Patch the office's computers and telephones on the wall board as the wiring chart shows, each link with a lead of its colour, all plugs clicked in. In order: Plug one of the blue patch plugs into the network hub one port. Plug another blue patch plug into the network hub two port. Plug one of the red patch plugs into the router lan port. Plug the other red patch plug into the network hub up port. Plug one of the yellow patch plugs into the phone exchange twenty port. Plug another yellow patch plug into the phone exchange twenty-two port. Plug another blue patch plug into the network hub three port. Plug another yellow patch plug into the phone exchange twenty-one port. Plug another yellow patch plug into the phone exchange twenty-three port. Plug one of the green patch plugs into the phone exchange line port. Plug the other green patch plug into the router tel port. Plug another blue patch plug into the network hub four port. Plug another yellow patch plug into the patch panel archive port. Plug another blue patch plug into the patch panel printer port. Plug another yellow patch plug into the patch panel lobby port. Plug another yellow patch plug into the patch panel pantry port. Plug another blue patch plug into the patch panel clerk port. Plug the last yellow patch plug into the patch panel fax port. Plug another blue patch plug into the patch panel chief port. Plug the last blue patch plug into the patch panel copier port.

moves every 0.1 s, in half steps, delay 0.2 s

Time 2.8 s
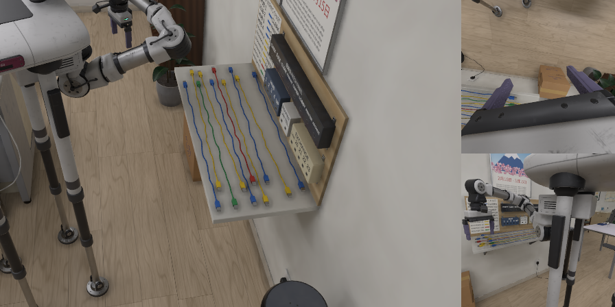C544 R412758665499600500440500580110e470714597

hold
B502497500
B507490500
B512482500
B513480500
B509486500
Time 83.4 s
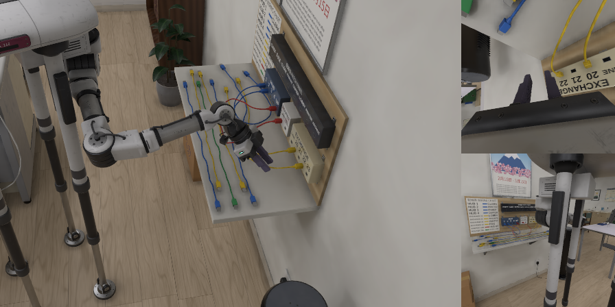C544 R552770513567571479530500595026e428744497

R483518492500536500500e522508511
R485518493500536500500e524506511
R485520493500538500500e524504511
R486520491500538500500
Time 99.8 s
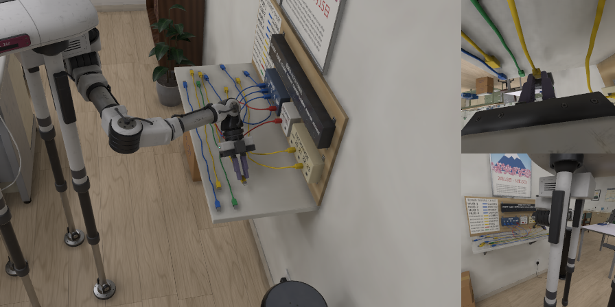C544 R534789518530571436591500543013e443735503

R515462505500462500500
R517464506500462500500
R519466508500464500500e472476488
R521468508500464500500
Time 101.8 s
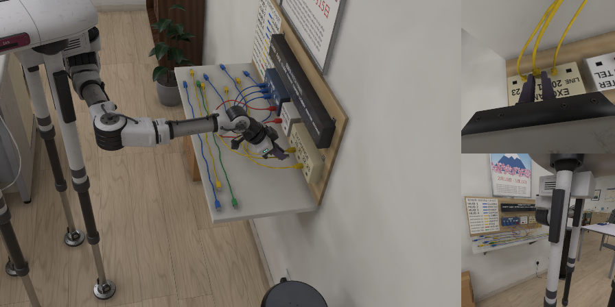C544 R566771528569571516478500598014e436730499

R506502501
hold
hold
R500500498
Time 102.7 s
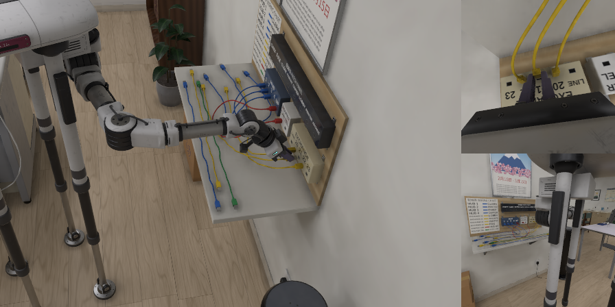C544 R572773529569571517475500597014e442732502

R511500504
R512500502
R514500503
R516500503
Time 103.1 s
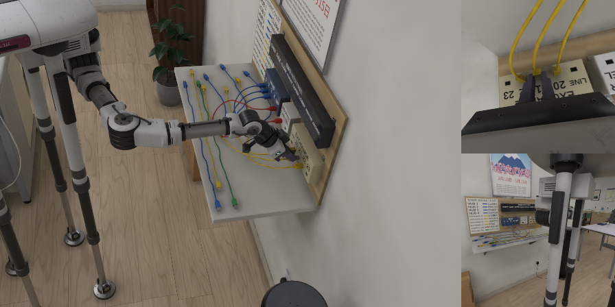C544 R574773529568571517475500597014e444732504

R516500503
R518502504
R520502504
R516502503
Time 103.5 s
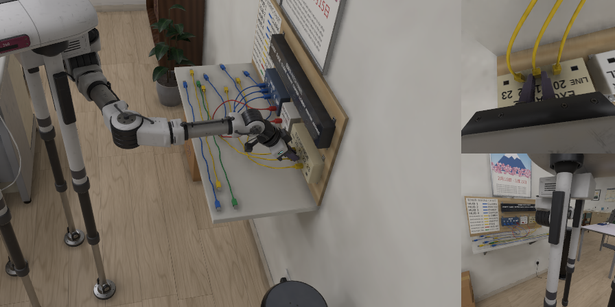C544 R575773530568572517475500597014e446732505

hold
R508502502
R504502501
R500502500
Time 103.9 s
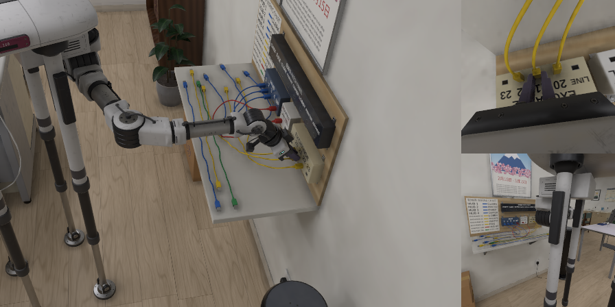C544 R576773530568572517475500597013e447732506

R498502500
hold
hold
R498500498500500502513
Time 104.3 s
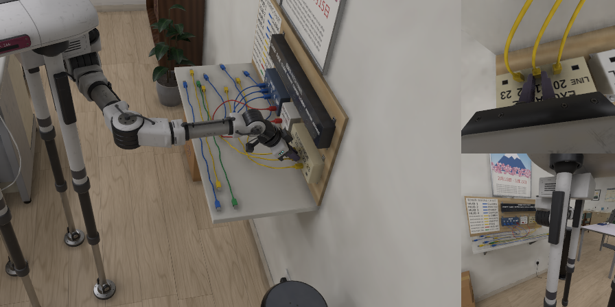C544 R576773530569570517475500597013e446733505

hold
hold
R498500500500500500500
R498500500
R500500500
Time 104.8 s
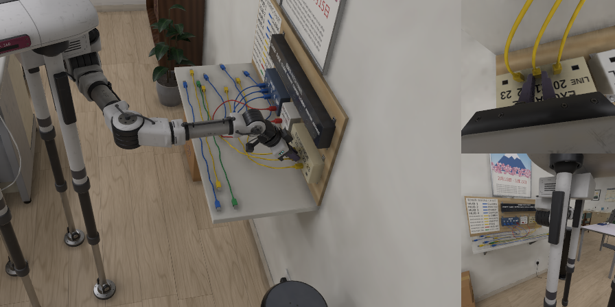C544 R576773530568571517475500597022e446733505

hold
hold
R486488497e486484491
R473476494500502500500
R465474491500514500500
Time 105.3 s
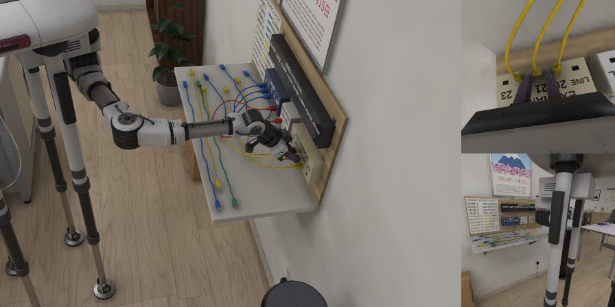C544 R576773530568571517475500597026e446733505

R465480491500526500500
R467486491500534502500
R467490489500536502500
R469494490500536500500
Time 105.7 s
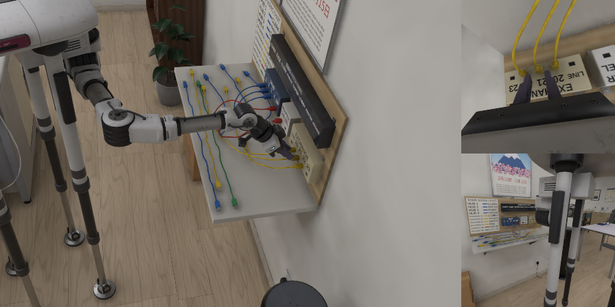C544 R569768528570571510485500599026e439727501

R469496492500538500500e490472498
R471498494502538500500e498476502
R471500494500536500500
R471502492500536500500
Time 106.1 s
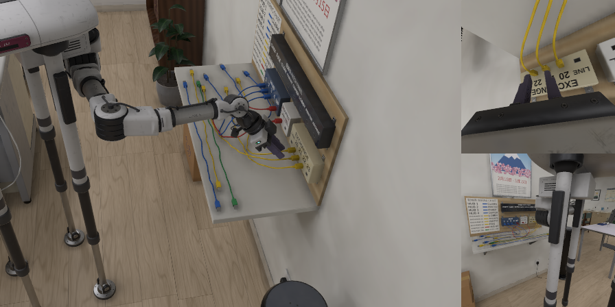C544 R562767526570571491513500599026e436720500

R471502494500538500500
R471500494500538500500
R471500494500536500500e513486509
R471502494500536500500e516482511
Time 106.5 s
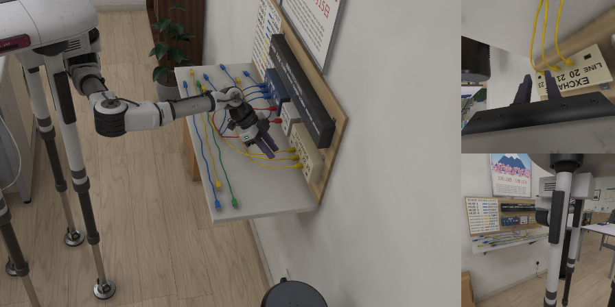C544 R556767524565571472539500592026e436718500

R468502496500536502500e520490512
R468502496500538502500e522496513
R468502496500536500500e520496512
R466502495500536500500e518496512
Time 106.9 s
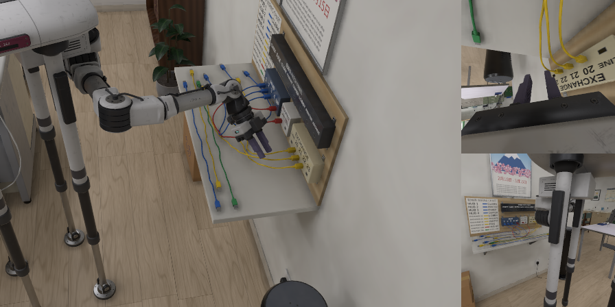C544 R549767523555570456563500578026e439715502

R466502495500536502500e520498512
R466504497500536502500e520500512
R464504497502538500500e520502512
R462504498502538500500e518502512
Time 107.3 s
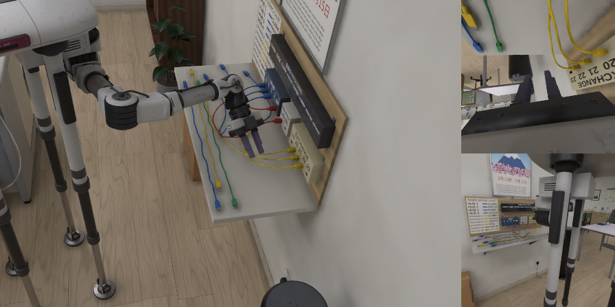C544 R542767522541570442581500558026e443715505

R460504498500536500500e513500509
R449510498500532502500e505482507
R441516500500526502500e493458505
R429532500500516500500e475460493
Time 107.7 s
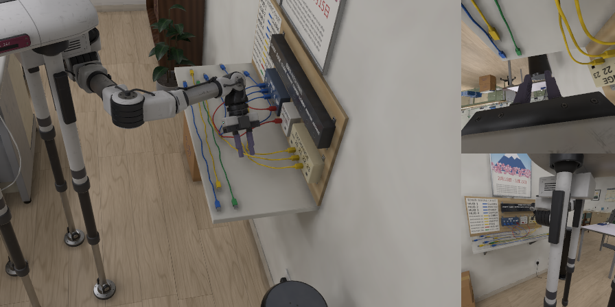C544 R534768521524571434594500534026e446715507

R421548496e463488480
R434566493e466518475
R457576489e483536482
R480566490e496534491
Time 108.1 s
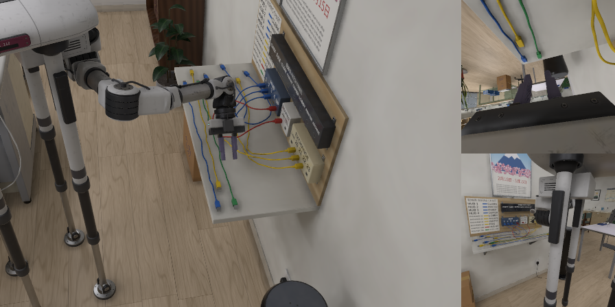C544 R519774521516571431598500522026e442709505

R493550493e501524496
R499526496e500512498
Re502506500
R500500500
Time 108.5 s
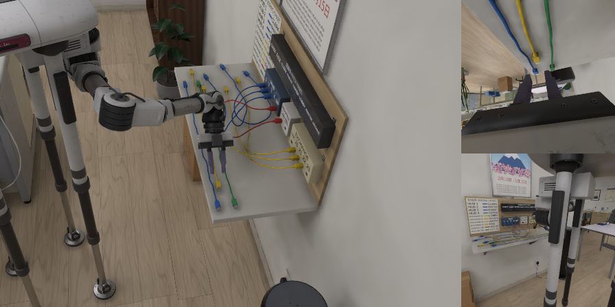C544 R513788519515571431598500522026e440715502

hold
R500502498
R503510495
R506518489498500500500
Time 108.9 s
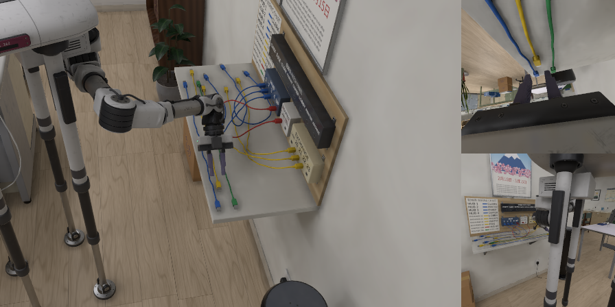C544 R513789519515571431598500522026e440716502

R506526489
R504530491
R501526494
R500518498
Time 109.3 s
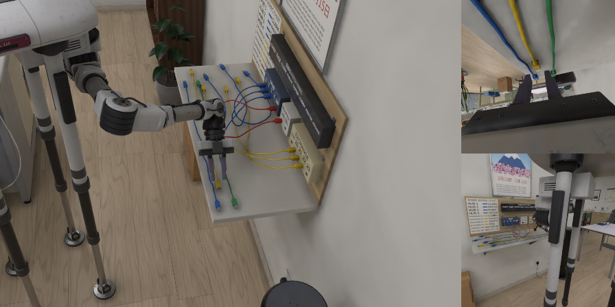C544 R514794517515570431598500522026e440718502

R500510500
hold
hold
R500500500500500500473
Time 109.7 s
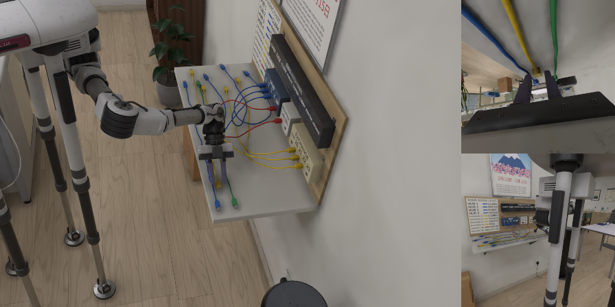C544 R514797516516570431598500522026e441721502

hold
hold
hold
hold
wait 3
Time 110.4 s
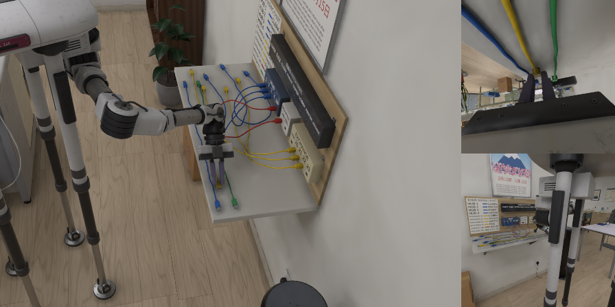C544 R514797516516570431598500522014e441721502

R496480497
R496458497e488468498
R501434494e488460500
R514420493e493456505
R535414489e502456511
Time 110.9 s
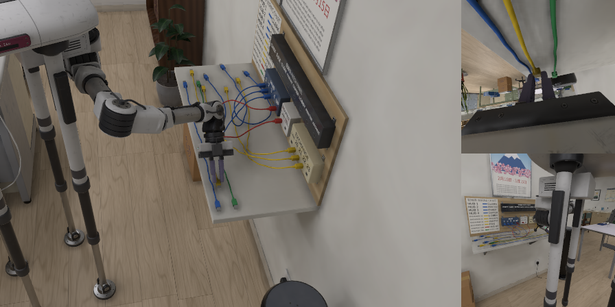C544 R514793516516570431598500522013e439718502

R554418487e515462517
R562436486500492500500e515472515
R562458488500480500500
R553474490500470500500
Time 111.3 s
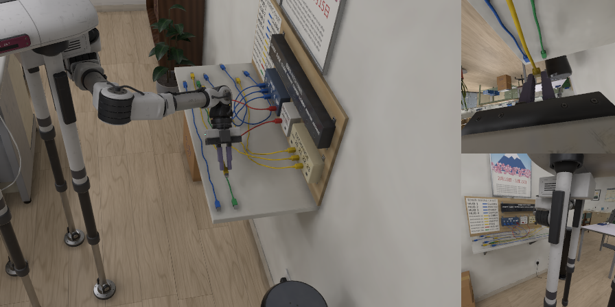C544 R521775513515571431598500521013e439709504

R544484493500464500500
R540490494500462498500
R538494495500462498500e476494489
R537496497500462500500
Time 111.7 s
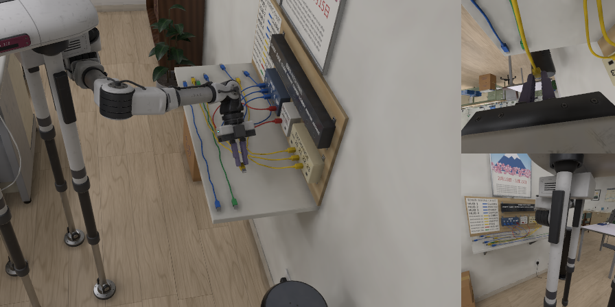C544 R532769511528571435592501540013e439707504

R535496497500462500500
R535498499500464500500
R533498497500464498500e482506490
R533500499500462498500e480504490
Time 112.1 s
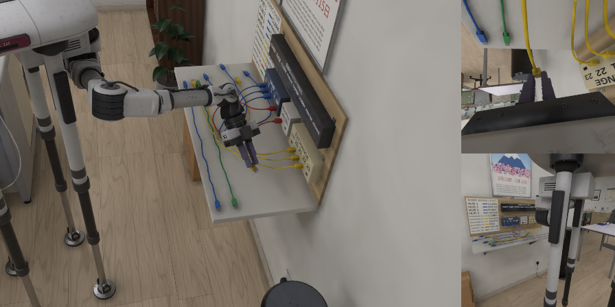C544 R540767511545571446576500564013e434707502

R531500498500462500500
R531500498500462500500
R533502501500462500500
R533502501500462498500e491510494
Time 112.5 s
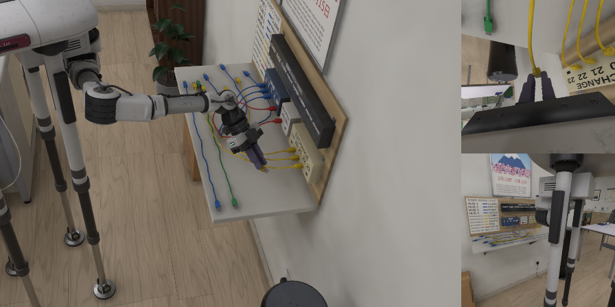C544 R548767510558571460556501583014e431708500

R531502500500462498500
R531502500500462500500
R531504500502462500500
R530506502500462500500
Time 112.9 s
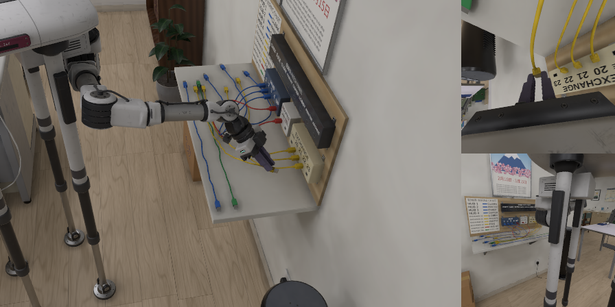C544 R554768511567571478530500595014e429711498

R533506501500462500500
R533506501500462500500
R533508499500462498500
R539510498500466498500e534544513
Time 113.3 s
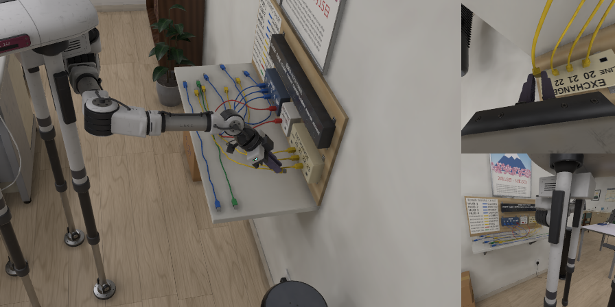C544 R561769511570571498503500600014e430717498

R543510499500472500500e549540520
R543510499498482500500e547532522
R536512495e539518520
R521510496e522512513
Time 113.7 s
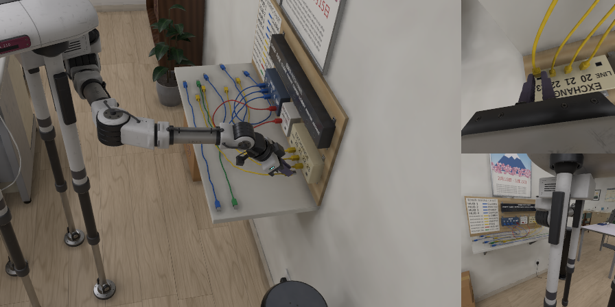C544 R570771510569571516478499598014e438727500

Re507502504
R500498498
hold
hold
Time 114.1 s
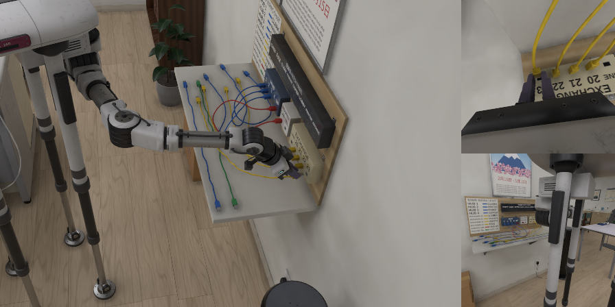C544 R575773510568571518475500597014e444730503

hold
hold
R504500501
R509500504
R511500504
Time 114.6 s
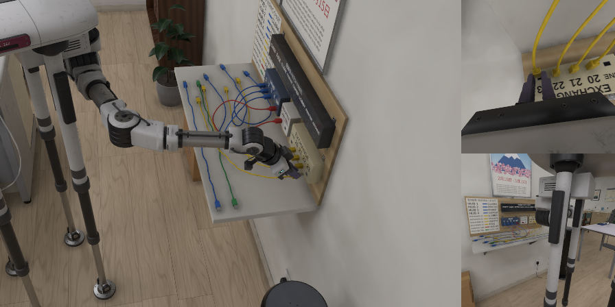C544 R575773510568571517475500597014e444730503

R509500504
R510500502
R510498502
R510498502
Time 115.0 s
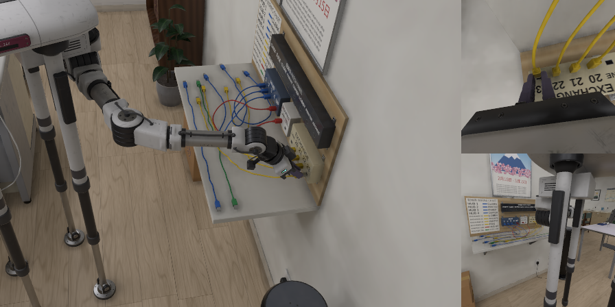C544 R577773511568571517475500597014e446730505

R512500502
R514500503
R514500503502500498500
R516500503
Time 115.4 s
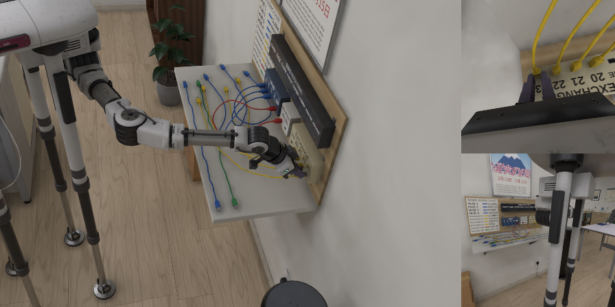C544 R579773511568571517475500597014e448730506

R517500506
R521500506
R523500507
hold
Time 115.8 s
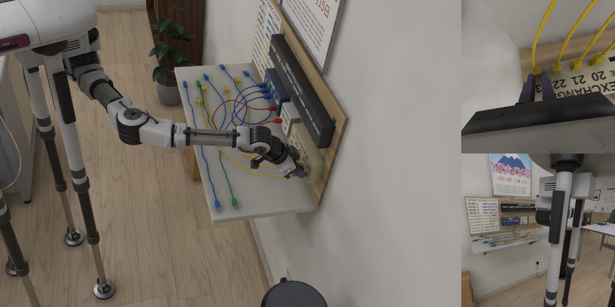C544 R579773511567572518475499597014e449731507

hold
R509502504
R506502501
R504502501
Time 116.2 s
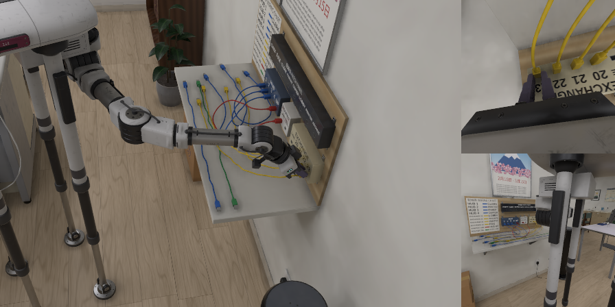C544 R580773511567572518475499597013e451731508

R500502500
hold
hold
R500500502500500500513
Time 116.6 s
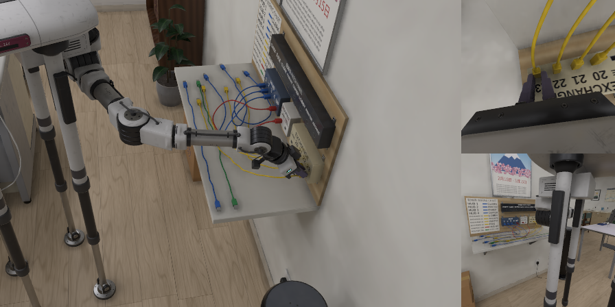C544 R580773511568571518475499597013e450731508

hold
hold
hold
R500500500
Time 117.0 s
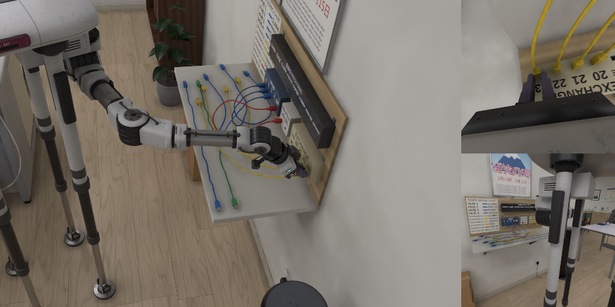C544 R580773511568571518476499597013e449731507

Re500494500
hold
R500500500
hold
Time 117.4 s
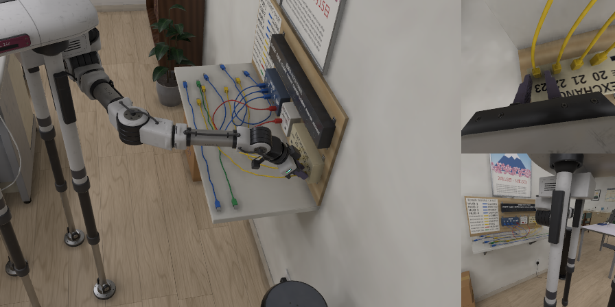C544 R580773511568571518475499597026e449731507

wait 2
R486488497
R473476494500504500500
R467474489498518500500
R469482490500530500500
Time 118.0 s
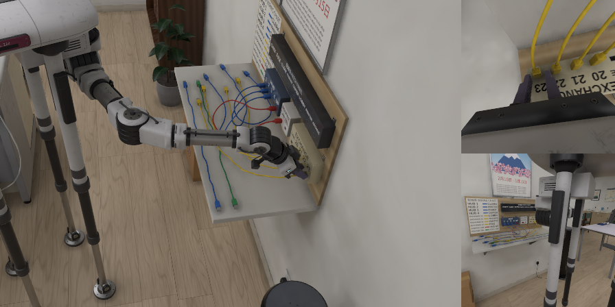C544 R579772511568571518475499597026e448730507

R471488490500536500500e468442485
R471490490500536500500e475436493
R471494492500538500500
R471498492500538502500
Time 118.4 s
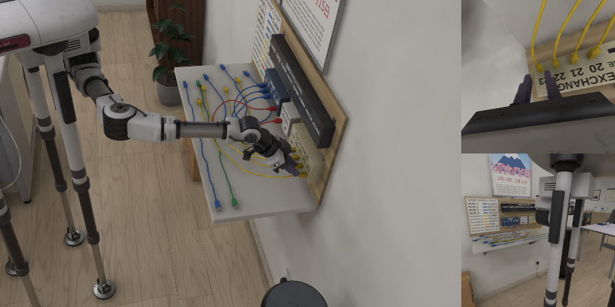C544 R573768509571571504494500600026e440721502

R473498492502538502500
R473500492502538500500
R473502494500538500500
R473502494500538500500
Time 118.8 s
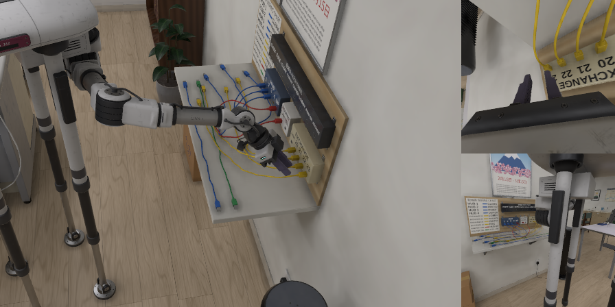C544 R566766507569571485522500598026e437710502

R473502494500538500500e510478512
R473504494500538500500
R472502496500538500500
R470502496500538502500
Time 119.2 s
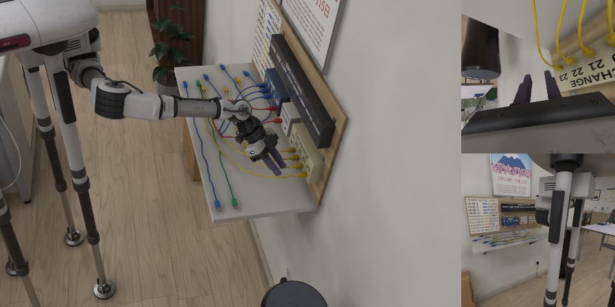C544 R560767506562570466548500588026e437705504

R470502496500538502500
R470504496500538500500e518492514
R470504498500538500500e519490516
R468502498500538500500e521492517
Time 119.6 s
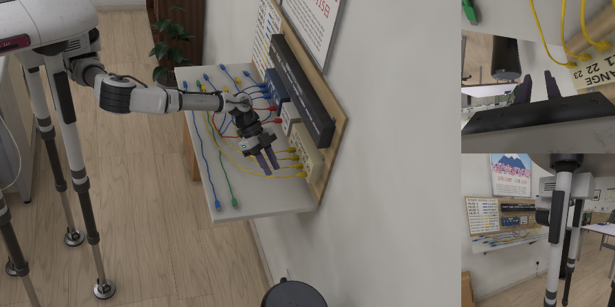C544 R554767505550570450571500571026e441703506

R466504497502536500500
R464506497502536502500
R462508498500538502500
R457512499500536500500
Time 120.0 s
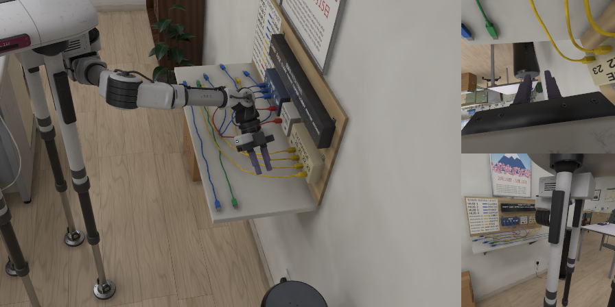C544 R547768504535570438587499548026e444702509

R441528498500524500500e489502492
R429546498e469500479
R436566493e470514476
R457576491e486530481
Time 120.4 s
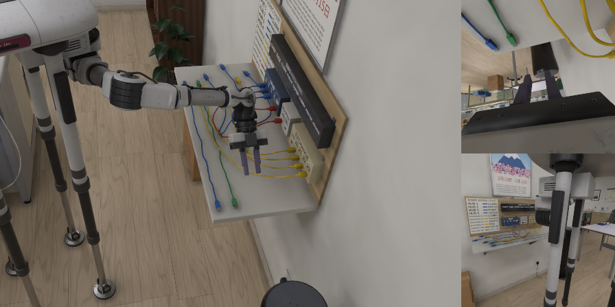C544 R537771504519571432596499526026e445703510

R479570492e497534487
R491552492500502500500e505528495
R497528493
hold
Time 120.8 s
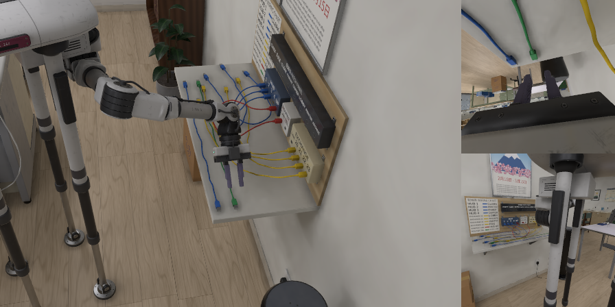C544 R527786502519571432597499526026e441708505

hold
hold
hold
R504508493
R505518487500500502500
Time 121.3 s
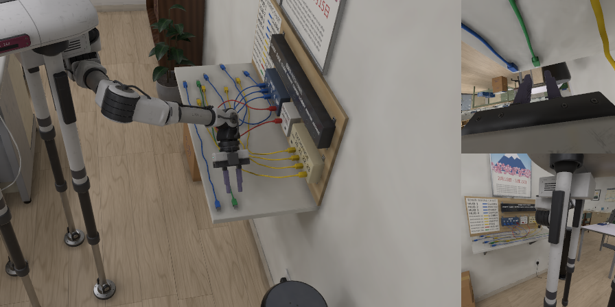C544 R527789501518570431597499525026e442710505

R505528485
R502532488
R502530492
R501522496
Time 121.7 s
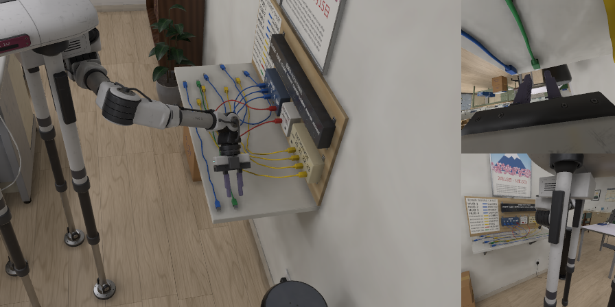C544 R528793499517570431597500525026e442712505

R500512500
hold
hold
R500500500500500500473
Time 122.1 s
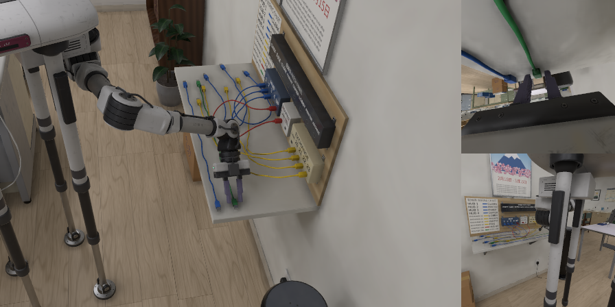C544 R528798498517570431597500525026e443716504

hold
hold
hold
hold
hold
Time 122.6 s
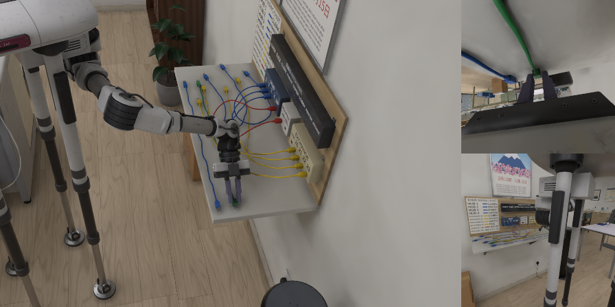C544 R528798498517570431597500525014e443716504

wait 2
R494482499
R490462498500496500500e482468496
R493446503500484500500e471452494
R498438508500472500500e455448489
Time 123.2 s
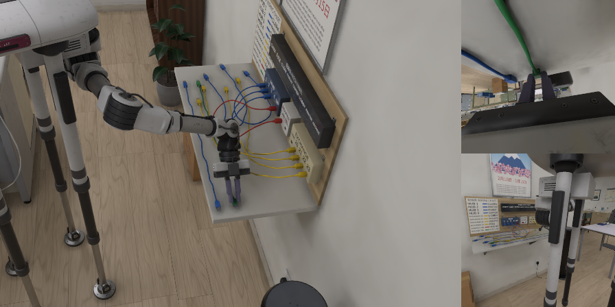C544 R527796498518570431597500525014e442715504

R505438513500466500500
R511444517500464500500e454472486
R516450522500464500500e455492483
R518452522500464500500e460494486
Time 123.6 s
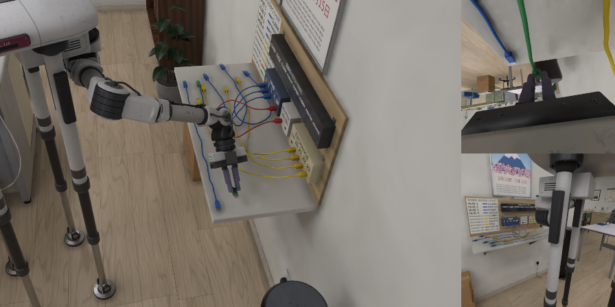C544 R527784499529570435591500542014e434705502

R521456525500462500500e464500487
R523460527500462500500e468510485
R525466530500464500500
R526470532500464500500
